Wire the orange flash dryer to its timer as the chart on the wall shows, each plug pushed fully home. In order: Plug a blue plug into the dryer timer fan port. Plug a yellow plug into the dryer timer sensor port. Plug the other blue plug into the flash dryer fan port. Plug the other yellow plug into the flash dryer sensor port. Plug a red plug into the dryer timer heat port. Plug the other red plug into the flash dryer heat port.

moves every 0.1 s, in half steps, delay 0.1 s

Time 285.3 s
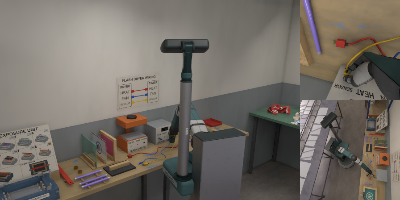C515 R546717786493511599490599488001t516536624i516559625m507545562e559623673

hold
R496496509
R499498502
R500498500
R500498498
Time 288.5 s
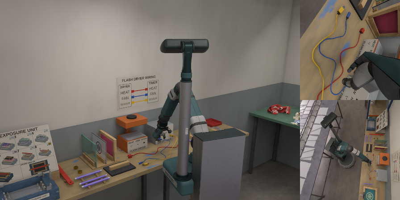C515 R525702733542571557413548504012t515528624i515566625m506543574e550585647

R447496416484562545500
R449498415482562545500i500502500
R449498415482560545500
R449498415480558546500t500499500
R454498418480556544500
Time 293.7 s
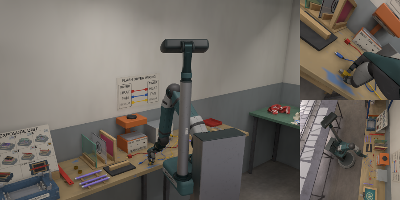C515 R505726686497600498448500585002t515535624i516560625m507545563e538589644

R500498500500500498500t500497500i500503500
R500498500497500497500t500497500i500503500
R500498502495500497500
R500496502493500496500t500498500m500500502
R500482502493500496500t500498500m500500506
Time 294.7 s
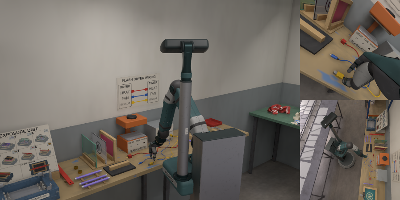C515 R509717688500600490454509589010t515529624i515565625m507543571e544581639

R591454530495548514500i500501500m500501502
R591456530495548514500t500498500i500501500
R585460527496542511500
R575464523496538511500i500501500
R567468521498534509500
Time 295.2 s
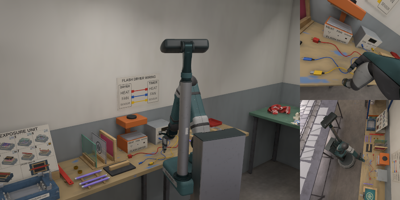C515 R529705694484598489491510599014t515527624i515567625m506544574e558573633

R556474518498528509500
R538486512499518504500
R517496504
hold
hold
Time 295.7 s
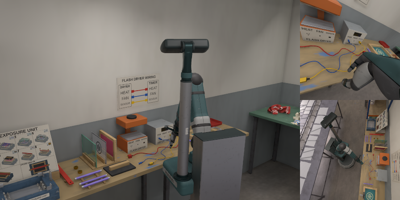C515 R539699697475597491511512599015t515526624i515568625m506544574e563570629

hold
hold
B501500503
B502500509
B504500516
B506500523
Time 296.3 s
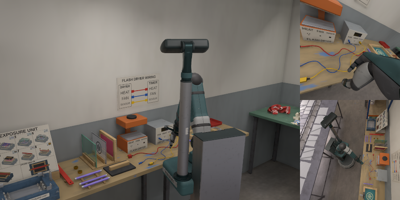C515 R538699697476597491510511599015t515526624i515568625m506544574e563570629

R498500500 B507500530
B509500536
B511500542
B512501548
B513501554
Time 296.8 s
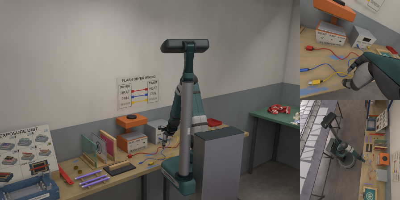C515 R526699696477597489500511599015t515526624i515568625m506544574e556571631

B515501558
B516501563
R498500500 B517501568
B518501572
B519501576
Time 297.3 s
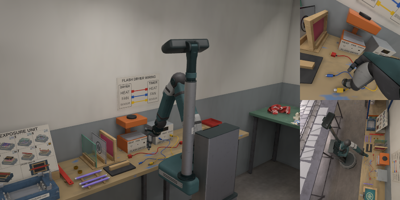C515 R496699689480597484477512597015t515526624i515568625m506544574e542571632

B520502581
B521502584
R500500498 B522502585
B522502585
B522502588
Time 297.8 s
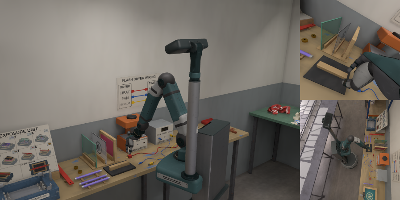C515 R463699670485597479451511586015t515526624i515568625m506544574e523570628

B522502589
B523502589
B523502589
B523502590
B522502588
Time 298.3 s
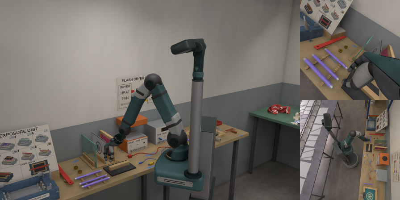C515 R434699639493597475426512566015t515526624i515568625m506544574e504570619

B521502586
B521502584
B521502582
B520502578
B518502574
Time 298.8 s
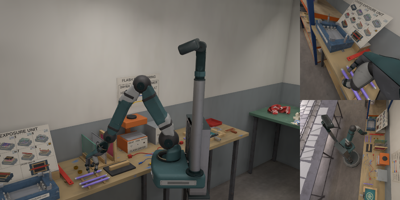C515 R417699602501597474409511540015t515526624i515568625m506544574e490570604

B517502570
B517502567
B516502562
B514501556
B513501551
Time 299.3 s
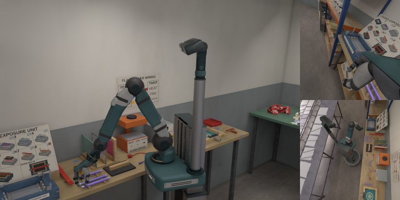C515 R412699569507597475402512516015t515526624i515568625m506544574e482570589

B512501546
R500500500 B510501540
B508501534
R500498502 B506501528
B505501521
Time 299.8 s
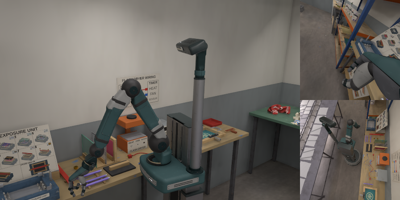C515 R413699549511597477401512501015t515526624i515568625m506544574e479570579

B503501515
R498500500 B502501508
B498501503
B493501502
B485501503
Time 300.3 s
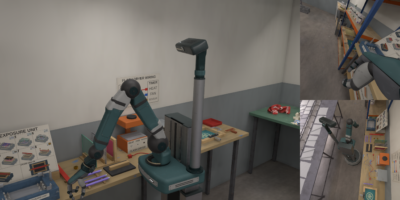C515 R414699543512597477401511497015t515526624i515568625m506544574e479570577

B477501506
B470500509
B463500513
R502500501 B456500513
B450499513
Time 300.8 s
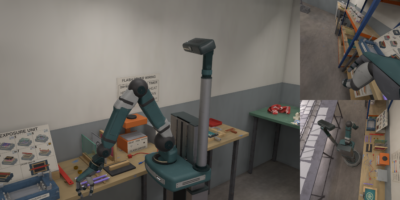C515 R425699549512597477401512496015t515526624i515568625m506544574e490570583

B444499514
B439499513
B434499512
B431498514
B428498514
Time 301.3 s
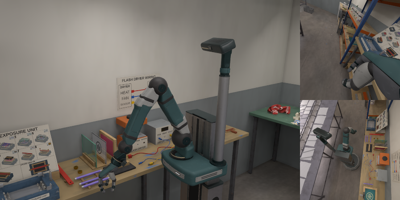C515 R452699560513597478401512494015t515526624i515568625m506544574e516570596

B426498512
B424498510
B423498510
B424498509
B425498508
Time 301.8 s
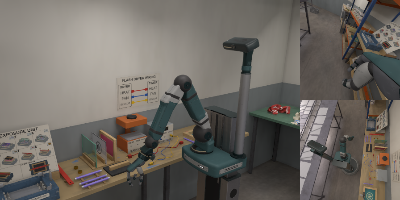C515 R488699576513597478401511490015t515526624i515568625m506544574e550570614

B427498507
B429499506
B433499505
B436499506
B441499506
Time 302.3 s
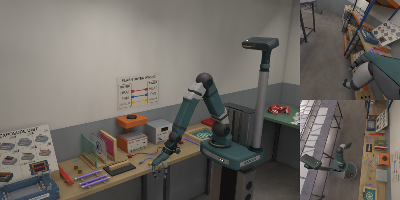C515 R518699592514597479402511487015t515526624i515568625m506544574e581570633

B447499505
B452499504
B459499503
B466499502
B473499501
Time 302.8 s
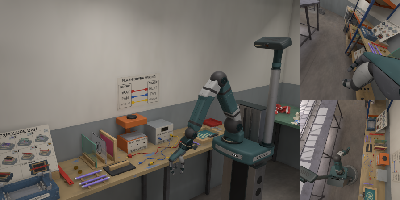C515 R544699606514597479402511484015t515526624i515568625m506544574e604570647

B481499500
B489499500
hold
hold
hold
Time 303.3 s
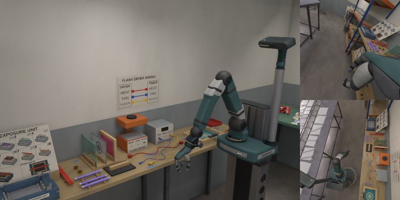C515 R551699611515597479402511484015t515526624i515568625m506544574e611570652

hold
hold
hold
hold
hold
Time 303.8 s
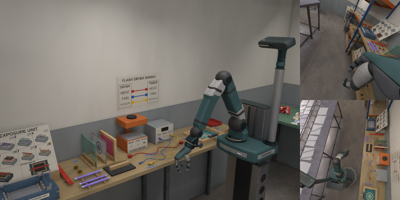C515 R551699611515597479402511484015t515526624i515568625m506544574e611570652

B500500500
Rt500494502i499507502
Rt500481503i499520502
Rt501473501i500530499
Rt501471498i501529497
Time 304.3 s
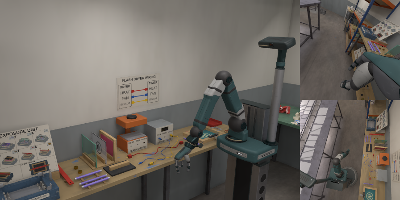C515 R551699611515597479402511484033t514515626i514581628m506544574e611570652

Rt500478496i501519496
hold
hold
hold
R485502522498510500500t500501501i500498501
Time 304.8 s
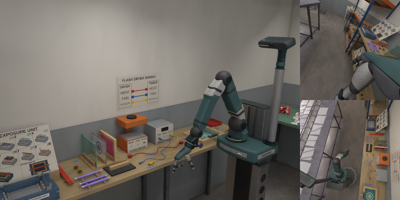C515 R551699611515597479402511484071t515489623i515606623m506544574e611570652

R466506547494520501500t501506502i500494502
R451508569493530504500
R442510584491534504500t500508501i500492501
R435512598491540506500i500494500
R428512605489542507500t500508500i500495500
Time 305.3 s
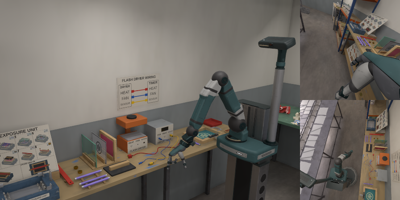C515 R541701625507595471401509505060t515496625i515597626m506544574e607572656

R425512610490542509500t500503500i500496500
R425512610490540509500t500505499i500495499
R425512610492538508500i500495498
R425512610492538510500t500505497i500493491
R426512612490536511500t501508491i500495492
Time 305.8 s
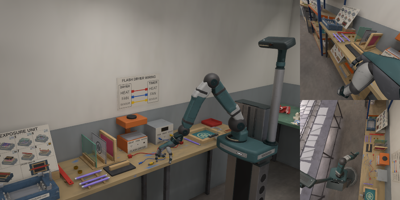C515 R522704650489592463408505539048t515504624i515589624m506544574e596576664

R427512610490534511500t500511483i500492486
R429512609492532510500t501509485i501491489
R429512609493532512500t500510490i501491492
R432512604493530512500t499500499i500500501
R436514595493526512500t500505499i500497499m500500498
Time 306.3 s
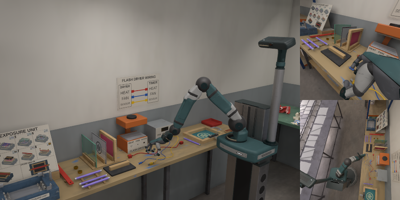C515 R503707676470587461423502564026t516518607i516575608m506544574e586584675

R446520583494522510500i501494499m500499500
R455528570496518507500t501505499i501492498
R472540546497510505500m500500501
R487550524499506504500
R496550509t500501500
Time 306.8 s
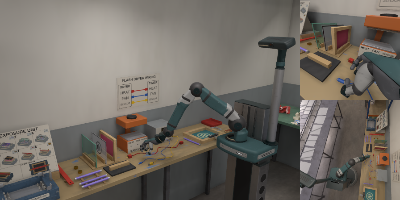C515 R491714692459583462433501574019t517522607i517569607m506543574e578595683

R499542504t500503500
R501524504t500499500i500499500
Rt500502499i500496499m500500499
Rt500501500i500499500m500499500
Rt501504499i501497499m500500498
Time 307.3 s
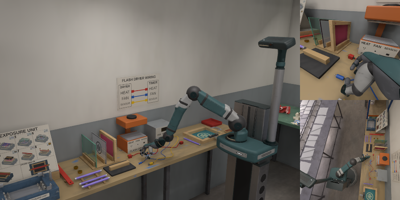C515 R491721693458583463434500575016t517524606i517567607m506544574e573601685

R498502499t501501500i500502500m500500501
R485516489500496500500
R473530482502494500500i499502501
R473540480
R480540484500496500500t500501500
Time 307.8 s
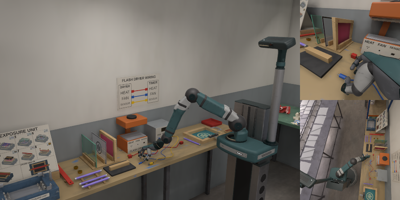C515 R488724692459583462432500574015t518526606i517568607m506543574e571604684

R487532489t500504499i501496499m500500499
R492524494t500504500i501495500m500500499
R497514497t500504500i501495500m499500500
Ri500496501m500500501
Ri500495500
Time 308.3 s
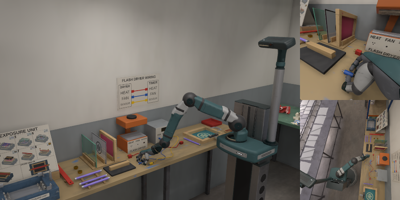C515 R485732689460583462431500572008t518530606i518563608m506543574e567612683

Rt500502500i500495500
Rt500503500i501495500
Rt500503500i501495500
Rt500499500i501495500
Rt501505498i501495497m500500498
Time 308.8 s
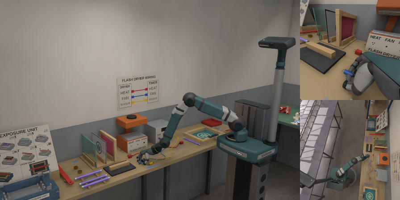C515 R485732689460583462431500572003t518533606i519557608m506543575e567611683

Rt501512494i502490493m500500497
R500498500t501511495i501492494m500500497
R500482500494506499500t501508496i501494495m500500497
R499464502487512499500t501506497i501494496m500500497
R502446508477522499500i501494496m500500497
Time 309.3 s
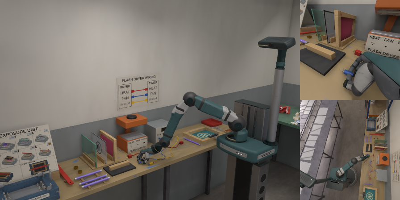C515 R485730689459582460433502574001t518535605i519557607m506544571e568611683

R504438516471530499500m500500497
R506448527465538498500m500500497
R507466539461544499500t501505498m500500497
R509480547459550500500t501506497i502492496m500500497
R510488551459550500500m500500497
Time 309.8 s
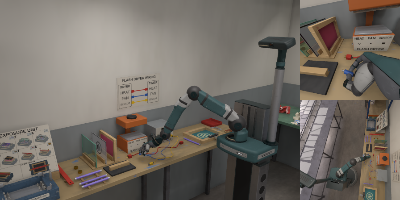C515 R486717695445569453459527587001t518535605i519557607m506544566e573601685

R511492553461550499500t501508496i502491495m500501498
R511492553461552499500t501509495i501489493m500501498
R511492555461552499500t502511494i502487492m500501499
R511492555461552501500t502513493i503486491
R511492555464554502500t502515492i504485490
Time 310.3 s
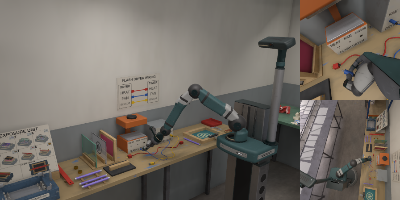C515 R488714708425553461499558581001t518535605i518557607m506545563e576599689

R509492553464554502500
R504494552466552502500t502517491i504483489
R500500551467548502500
R492508551471544501500
R485516551476540502500
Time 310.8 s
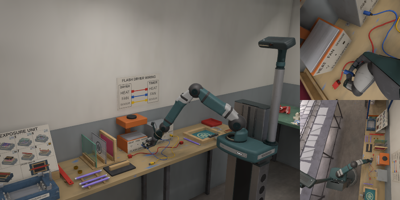C515 R488713721411543482526578556001t518535605i518557608m506545563e578598693

R478522546482532500500
R475524541486524501500
R477522532490518500500
R483516525492514502500t502515492i503484490
R491508514t502511494i503487492m500501499
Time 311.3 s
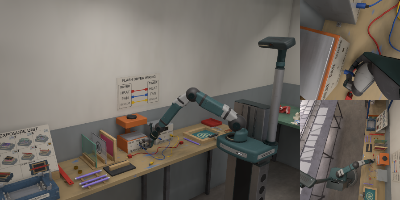C515 R482718733409540500538586533001t518535606i518557608m506545563e574606698

Rt501507497i502491495
R500500502500500500500
hold
hold
hold
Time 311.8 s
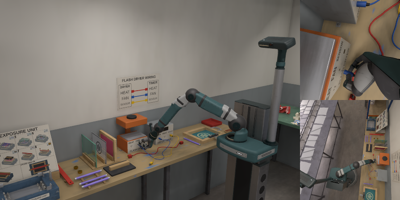C515 R481719734408540502538587531002t518535606i519557608m506546562e573608699

R499500502500496490500
R495498505495490472500
R494498508495490470500
R496498507t502508496i501490494m500499501
R496498507i501491495
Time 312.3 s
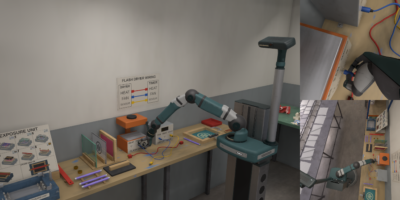C515 R481719735415553496549581531002t518535606i519556608m506546562e573610699

R495498505
R497500505
R495500505t501508497
R496500507t501509496i501490494
R494500508t502511495i502488493
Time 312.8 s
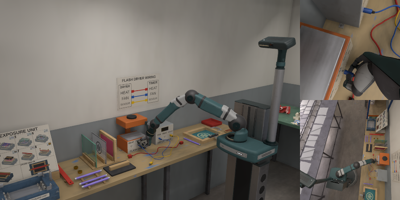C515 R480719736416554496550581532001t518534606i519556608m506545563e572611700

R493500506500500498500t503513493i503487491
Rt503515492i503485490
Rt503517491i504484489
Rt503517490i504483488
hold
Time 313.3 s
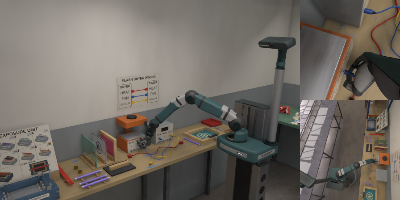C515 R480719737416554496550580531001t517535606i519556608m506545563e572612700

R495500505
R494498508
R490498509
R488498509
R488498511
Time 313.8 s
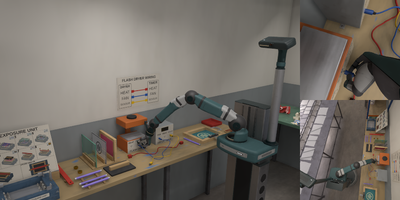C515 R479719737416555496551580531001t516535606i518557608m506545563e572612700

R487496513
hold
R491498506500500502500
hold
hold
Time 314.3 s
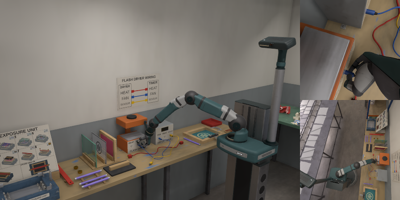C515 R479719738416554496550580532001t516535605i518557608m506545563e572613701

R494498501
R500500498
R501500496
R503500495
R500500498
R497500503
